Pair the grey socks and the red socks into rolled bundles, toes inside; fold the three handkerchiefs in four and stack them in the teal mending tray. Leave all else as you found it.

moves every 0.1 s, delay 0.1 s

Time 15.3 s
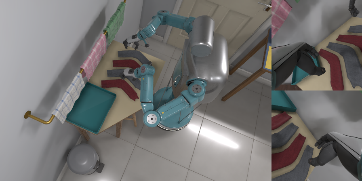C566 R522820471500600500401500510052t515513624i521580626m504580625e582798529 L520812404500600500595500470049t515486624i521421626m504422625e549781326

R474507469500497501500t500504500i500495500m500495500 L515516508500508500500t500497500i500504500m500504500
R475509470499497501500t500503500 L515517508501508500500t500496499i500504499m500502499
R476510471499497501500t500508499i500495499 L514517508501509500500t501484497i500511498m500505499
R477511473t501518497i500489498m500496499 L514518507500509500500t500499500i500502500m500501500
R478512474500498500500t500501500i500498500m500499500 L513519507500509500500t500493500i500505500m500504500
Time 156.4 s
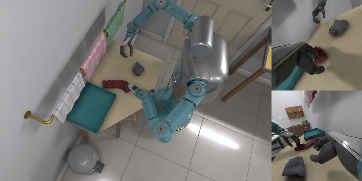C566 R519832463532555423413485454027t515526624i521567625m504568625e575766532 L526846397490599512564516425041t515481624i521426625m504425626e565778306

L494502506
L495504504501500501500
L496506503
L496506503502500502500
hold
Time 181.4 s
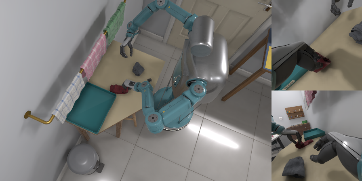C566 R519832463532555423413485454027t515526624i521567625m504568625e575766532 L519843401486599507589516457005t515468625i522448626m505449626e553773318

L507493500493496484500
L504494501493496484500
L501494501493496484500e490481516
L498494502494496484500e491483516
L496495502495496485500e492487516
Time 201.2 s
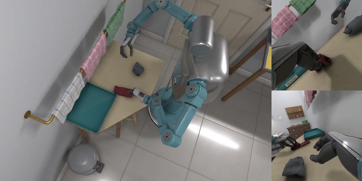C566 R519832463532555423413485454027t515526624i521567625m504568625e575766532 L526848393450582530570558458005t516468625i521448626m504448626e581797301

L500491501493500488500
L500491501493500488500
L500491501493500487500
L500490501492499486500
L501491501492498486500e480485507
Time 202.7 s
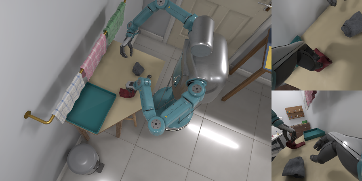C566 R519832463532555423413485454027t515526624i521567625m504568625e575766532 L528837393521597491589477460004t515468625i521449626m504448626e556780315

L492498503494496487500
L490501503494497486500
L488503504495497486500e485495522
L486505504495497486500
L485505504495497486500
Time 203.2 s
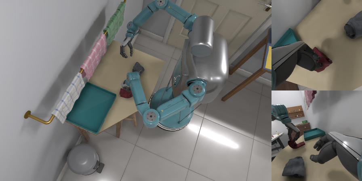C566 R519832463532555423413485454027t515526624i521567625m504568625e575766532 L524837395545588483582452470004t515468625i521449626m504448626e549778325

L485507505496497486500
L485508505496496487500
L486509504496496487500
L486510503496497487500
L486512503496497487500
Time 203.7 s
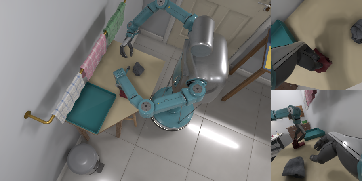C566 R519832463532555423413485454027t515526624i521567625m504568625e575766532 L517840397567572480569430479004t515468625i521449626m504448626e543779340

L486513504496497488500
L485513504496497488500
L487513503497497488500
L492508501498498493500
L497503500499499498500
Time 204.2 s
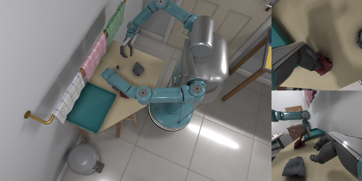C566 R519832463532555423413485454027t515526624i521567625m504568625e575766532 L511846399582553480552415487004t514468625i521450626m504449626e540783362

hold
hold
hold
L499498499501500504500t502487496i499507497m500502498
L498496499502501508500t501497499i500492502m500492500
L497497500503501510500t501508499i500481500m500482500
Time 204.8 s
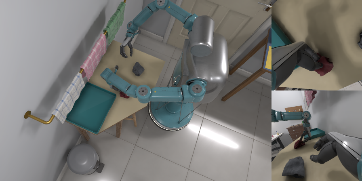C566 R519832463532555423413485454027t515526624i521567625m504568625e575766532 L510846399581555480553416487004t514468625i521449626m504449626e540784363

L496499501503500510500t501513499i500479499m500479500
L495500502502500511500t500515499i500482498m500484499
L495501502502501512500t500508500i500490499
L495501501503502513500i500497500m500498500
L494501501504502514500e503495479
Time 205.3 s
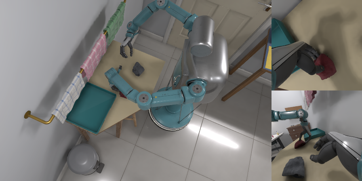C566 R519832463532555423413485454027t515526624i521567625m504568625e575766532 L508846400568571482568429483040t515481624i521426625m504426625e541782352

L494501502504502515500
L495501502505502516500
L495500502505502517500
L496500501505502518500
L497500502505502518500
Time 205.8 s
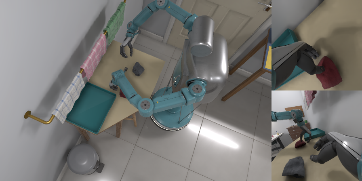C566 R519832463532555423413485454027t515526624i521567625m504568625e575766532 L504847401545588486584453475040t515481624i521426625m504426625e543781341

L497499502506503518500
L498499501506503518500
L499499500506502518500
L500499500506502519500
L501499500506502518500
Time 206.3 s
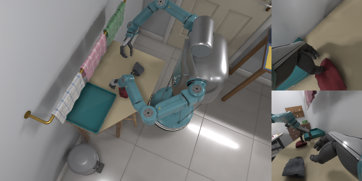C566 R519832463532555423413485454027t515526624i521567625m504568625e575766532 L501847402514599495593486467040t515481624i521426625m504426625e547783330

L501499501504502511500t500499500
hold
hold
hold
L500500499
hold
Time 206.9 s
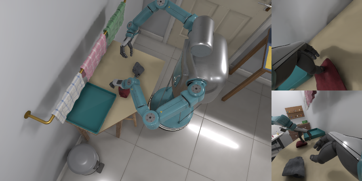C566 R519832463532555423413485454027t515526624i521567625m504568625e575766532 L501846402497600501593503465040t515481624i521426625m504426625e551785325

hold
hold
L501494500
L501488500e499491498
L501483500e499488497
L501480499
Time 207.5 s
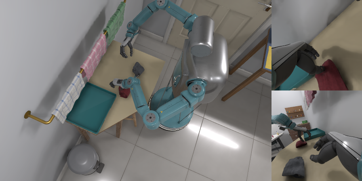C566 R519832463532555423413485454027t515526624i521567625m504568625e575766532 L501843402497600501594503465040t515481624i521426625m504426625e551784325

L502479499
L501479499
L501482500
L501485500
L501491500
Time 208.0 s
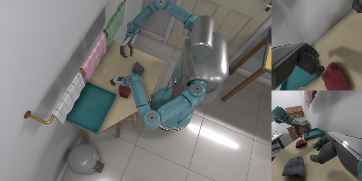C566 R519832463532555423413485454027t515526624i521567625m504568625e575766532 L502833402497600501593503465039t515480624i521426625m504426625e550779323

hold
hold
hold
R498496500502506502500t500493500i500507500m500506500 L501493500500500501500t500502500i500498500m500498500
R496491500504512503500t500491500i500509500m500508500 L502485500501500502500
R496486500506514503500 L504480501
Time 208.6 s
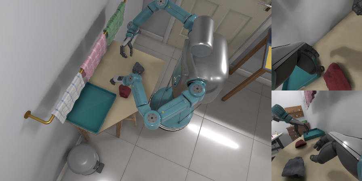C566 R519832463529556422411485456029t515525624i521569625m504569625e576765533 L502830402497600501593503465040t515481624i521426625m504426625e550777323

R497485499507514502500 L504479501501500501500
R497483499507513501500 L503476502500500502500e499487498
R498480499507513501500 L504473502500500502500e499485499
R499477500507512501500 L505470503501500502500e499485499
R501475500508512500500 L505468504501500502500
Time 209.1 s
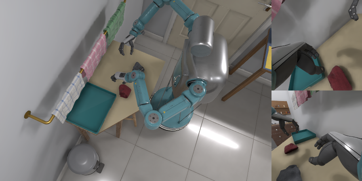C566 R516824463508566425404486478044t515518624i521576625m504576625e584759540 L504818402493600502593507465043t515482624i521424625m504424625e550772322

R502472500508512500500 L505467505501500502500
R502468501509511500500e513483506 L505464506501501502500
R504466501510510500500 L505462507501501502500
R506465501510510500500 L505460507500500502500
R506461501510510500500 L505459508501500502500
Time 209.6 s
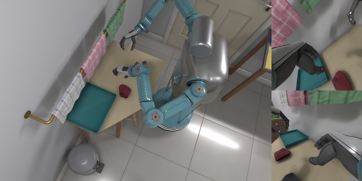C566 R517809463493577436401488496044t515517624i521576625m504576625e592750544 L507800405489599505593512464043t515482624i521424625m504424625e549764322

R507459502511509500500e509475497 L505458509501500502500e498476508
R509457502512509501500e509476496 L504457510501500503500
R510456503513509501500 L503456512
R510455504513509501500 L503457512501500502500
R510454504513509502500 L503457512501501503500
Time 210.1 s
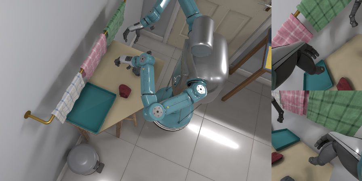C566 R521787465483588455402487511044t515517624i521576625m504576625e597736542 L509777410485599506592516464043t515482624i521424625m504424625e548753328

R510454504514509503500 L502458512501501503500
R510454504515509503500e506473484 L501458513501500503500
R509455505515509504500e502479485 L500459514501500503500
R508456506515509504500e497485486 L499460515501500503500
R507458506516510505500e494487484 L498462515501500503500
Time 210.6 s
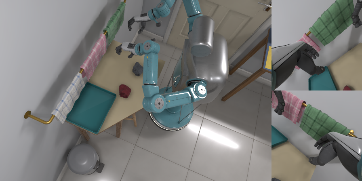C566 R526763468473595482405478523044t515517624i521576625m504576625e600722534 L510755417480598508591521464043t515482624i521424625m504424625e547742336

R506460506515510506500e494488483 L497465514501501503500
R504462507510507505500e497492490 L495468514501501503500
R502463509505504502500e498498497 L494469514501500503500
R500468511 L494472515501500503500
R497471511501502500500 L492476515501500503500
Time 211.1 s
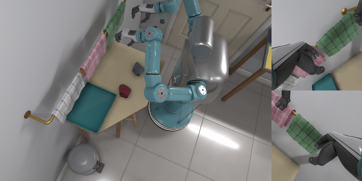C566 R529742473466594506411466530044t515517624i521576625m504576625e598717529 L508737425476597510590526464043t515482624i521424625m504424625e548732347

R494473511 L490479514501500503500
R493476511501502501500 L490482513501500503500
R491481511 L489485513501500503500
R488484511501502500500 L487488513501501503500
R486487511502502500500 L486492512
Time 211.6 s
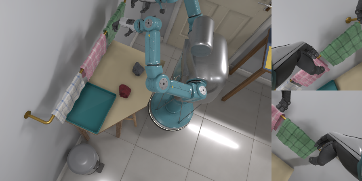C566 R526729479466594508412465532044t515517624i521576625m504576625e599715527 L503726432472595511588531464043t515482624i521424625m504424625e550727357

R484490510502502501500 L486494511501500502500
R483494510501502501500 L486497511501500503500
R482496510501502501500 L486499511501500503500e500500510
R481499510 L485502509501500502500e500500508
R480500509501501501500 L485503508501500502500
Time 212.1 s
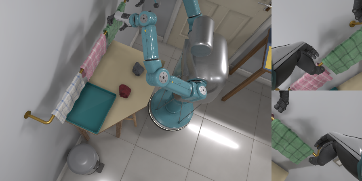C566 R518724485466593512413464534044t515517624i521576625m504576625e597715525 L496723438468594513587534464043t515482624i521424625m504424625e550726364

R481503509501502500500 L486504507501500502500
R482504507501502501500 L487505507
R488503505 L492504504
hold
hold
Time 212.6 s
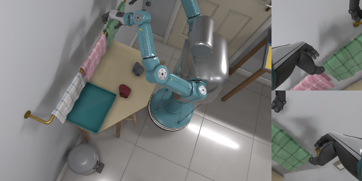C566 R508725489466593514414463536044t515517624i521576625m504576625e593716524 L489725442466593514586537464043t515482624i521424625m504424625e549727368

hold
hold
R499503500500500499500 L498504501
R497507501500500498500 L497507501500500499500
R495511501499500498500 L495511502499500498500
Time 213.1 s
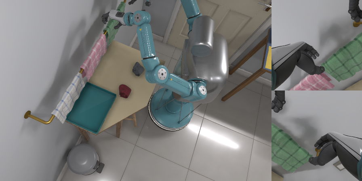C566 R508726489466593514414463536044t515517624i521576625m504576625e593717524 L489726442466593514586537464043t515482624i521424625m504424625e549727368

R495513501499500498500 L494513502499500498500
R495514502499500497500 L494514503499500497500
R494514503499500497500 L494514502499500497500
R494514503499500497500 L494514502499500497500
R495514502499500498500 L494513502499500498500
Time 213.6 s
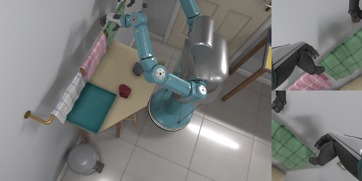C566 R506732490470595513413467536044t515517624i521576625m504576625e591719525 L486732443470595512587532464043t515482624i521424625m504424625e548730370

R496512501499500498500 L495511502499500498500
R496509501 L497509502
R498505501500500499500 L498505501500500499500
L499502500
hold
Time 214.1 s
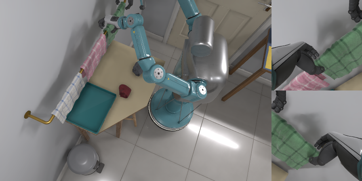C566 R504738491473596511412470537044t515517624i521576625m504576625e589721525 L484737444473596511588529463043t515482624i521424625m504424625e547733371

hold
hold
Rt500506500i500495500m500495500 Lt500494500i500506500m500506500
Rt500512500i500489500m500489500 Lt500488500i500512500m500511500
Rt500502500i500497500m500498500 Lt500496500i500502500m500501500
Rt500505500i500498500m500499500 Lt500492499i500504499m500502499
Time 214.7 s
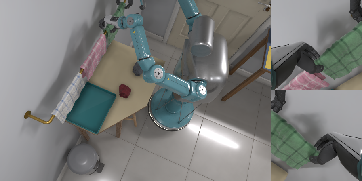C566 R504738491473596512412471537030t515525624i521570625m504569625e589721525 L484738444473596511588529463029t515475624i521431626m504431626e546733371

Rt500500501i500498500m500498500 Lt500498500i500504500m500504500
Rt500503500i500495500m500495500 Lt500499500i500503500m500502500
Rt500504500i500495500m500495500 Lt500497499i500504499m500502499
Ri500499500m499500500 Lt500498500i500502500m500503500
Rt500507499i500497499m500499500 Lt500497500i500503500m500502500
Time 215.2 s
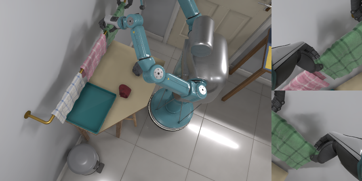C566 R504738491473596512412471537024t515527624i521566625m504566625e589721525 L484737444473596511588529463022t515471624i521435625m504433625e546733371

Rt500500499i500499500 Lt500495499i500504499m500503500
Rt500503499i500497499m500498499 Lt500501500i500500501m501500500
Rt500498500i500500501m500498500 Li500498500m500501500
Rt500501500i500499500m500499500 Lt500503501
Rt500505499i500498499m500499500 Li500499500
Rt501509498i500495498m500498499
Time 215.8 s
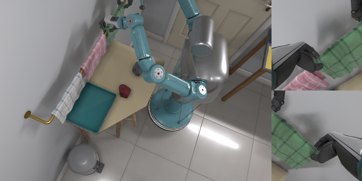C566 R504738491473596512412471537019t515530624i521564625m504565625e589721525 L484737444473596511588529463020t515471624i521436625m504435625e546733371

Rt500498501i500501500m500500501
Ri500503501
Rt499494502m500501501
Rt500497501
Rt500499500
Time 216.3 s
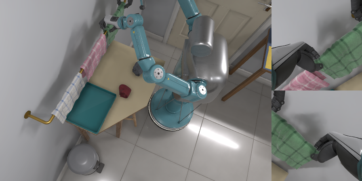C566 R504738491473596512412471537019t515530624i521564625m504565626e589721525 L484737444473596511588529463020t515471624i521435626m504436625e546733371

hold
hold
hold
hold
hold
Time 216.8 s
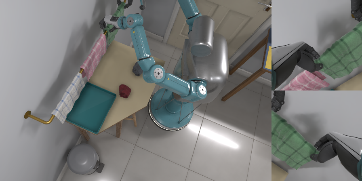C566 R504738491473596512412471537020t515529624i521564625m504564626e589721525 L484737444473596511588529463020t515471624i521436626m504436625e546733371

Rt500504500i500497500m500495499 Lt500495500i500505500m500504500
Rt500505500i500496500m500494499
Rt500505500i500496500 Lt500495500i500506500m500505500
Rt500504500i500496500m500495500 Lt500495500i500506500m500505500
Rt500504500i500495500m500495500 Lt500495500i500507500m500505500
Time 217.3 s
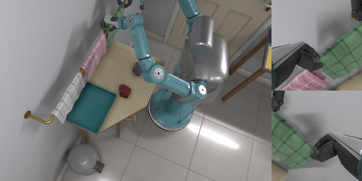C566 R504738491473596512412471537013t515533624i521561625m504561625e589721525 L484737444473596511588529463013t515467625i521439626m504439625e546733371

Rt500505500i500495500m500494500 Lt500494499m500506499
Rt500506500i500494500m500499499 Lt500496499i500503498m500507499
Rt500508499i500492499 Lt500497499m500507499
R500502500t500503499 Lt500493498i499509497m500503498
Rt500509497m500494498 Lt501489497i499511498m501504497
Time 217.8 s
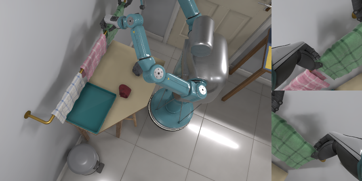C566 R504737491473595512412470537011t515534626i522560627m504561626e589721525 L484737444473596512588530463011t515467625i522441626m504441627e547733371

Rt501513496i499490496m500493498
Rt501516495i499488495m500492498 Lt501490497
Rt501511497i499491497m501494499
hold
R500502499 L500504500
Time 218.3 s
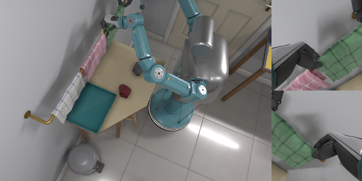C566 R504737491472595512412470537009t515535625i522558626m504559626e589721525 L484736444473595512588530464007t515464624i521442627m504442625e547732371

R500501499 L500503500
R500501499 L500501500
R501500499 L500501500
R501499499 L501500500
R501499499 L501500500
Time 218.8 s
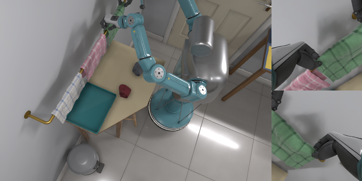C566 R504736491473595512412470537007t515536625i522558626m504558627e589721525 L484736444473595512588530464001t516460623i521445626m504444624e547732372

R500500500 L501500500
R500499500t500506498i499494498 L501499500
R501498500t500508498m500496498 L501498500
R501498500t500509497i499493497 L501498499t500496499
R501498500t501510497 L501498499t500495499i500507497m500501500
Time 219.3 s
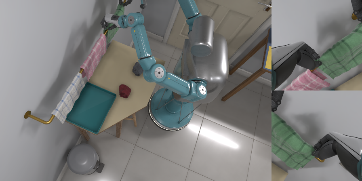C566 R504735490473596512412471537000t515540624i521555626m505555626e589720525 L485735444473596511588529464000t516460623i521446626m504445624e547732372

R501498499i500492497m500496498 L500498499t500494498m500502500
R501497499 L500497500t501492498i499508497
R501497500 L501497500
R501497500 L501496500m500502499
R501496500 L501496500t501492497i499509497m500503499
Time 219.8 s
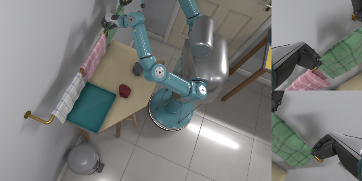C566 R505734490473596512412471537000t516541624i522554625m504553624e590720524 L485734444473596511588529463000t515460624i521447626m504445625e548731372

R501496499 L501496500
hold
hold
hold
hold
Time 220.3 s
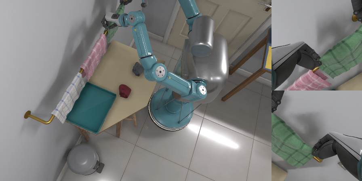C566 R505733490473596512412471537000t516541624i522554625m504553624e590719524 L485732444473596511588529463000t515460624i521447626m504446625e548730373

hold
hold
hold
hold
hold
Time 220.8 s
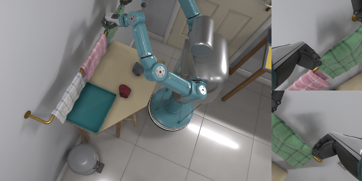C566 R505733490473596512412471537000t516541624i522554625m504553624e590719524 L485732444473596511588529463000t515460624i521447626m504446625e548730373

hold
hold
R503494499 L503494498
R505487498500500501500 L507487497500500501500
R508482497500500502500 L510483496501500502500
R509482497501500502500e508490496 L510482496501500502500
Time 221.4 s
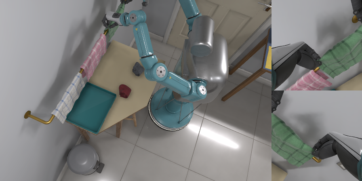C566 R507729489472595512412470536000t516541624i522554625m504553624e590718523 L487729443472595511588530463000t515460624i521447626m504446625e549729372

R511482496501500502500 L510482496501500502500
R512482495 L512482496e507488495
R514482494501500502500 L515481495500500502500
R517481493 L517481493500500502500
R520483492501500502500 L520483492501500502500
